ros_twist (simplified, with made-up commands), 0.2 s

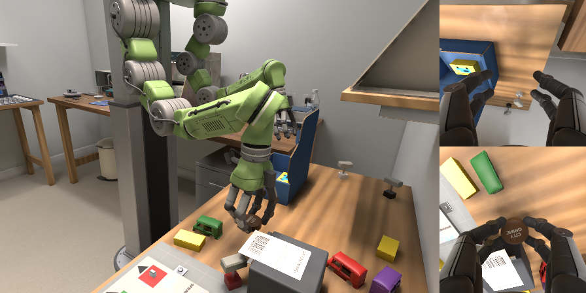R 543 -317 854, 0 0 -100, 33 94 0, 26, tips 19 -17 146, 18 25 146, -18 27 146, -18 -22 145. L 453 189 907, 37 -13 -92, 3 99 -13, 66, tips 18 41 147, 18 -41 147, -18 -41 147, -18 41 147. Base. Camera 732 -762 1199, -49 80 -34, 85 53 3

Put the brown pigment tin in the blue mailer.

right_twist: {linear: {x: -0.051, y: 0.183, z: 0.063}, angular: {x: 0.00, y: -0.02, z: 0.19}}
right_gripper: {position: 0.010}
right_thumb: {thumb_x: -0.005, thumb_y: 0.010, thumb_z: -0.005}
right_index: {index_x: 0.005, index_y: -0.010, index_z: -0.005}
right_middle: {middle_x: 0.005, middle_y: -0.015, middle_z: -0.005}
right_ring: {ring_x: 0.000, ring_y: 0.010, ring_z: -0.005}
left_twist: {linear: {x: 0.000, y: 0.000, z: 0.000}, angular: {x: 0.00, y: 0.00, z: 0.00}}
left_gripper: {position: 0.066}
left_thumb: {thumb_x: 0.000, thumb_y: 0.000, thumb_z: 0.000}
left_index: {index_x: 0.000, index_y: 0.000, index_z: 0.000}
left_middle: {middle_x: 0.000, middle_y: 0.000, middle_z: 0.000}
left_ring: {ring_x: 0.000, ring_y: 0.000, ring_z: 0.000}
cmd_vel: {linear: {x: 0.000, y: 0.000}, angular: {z: 0.00}}
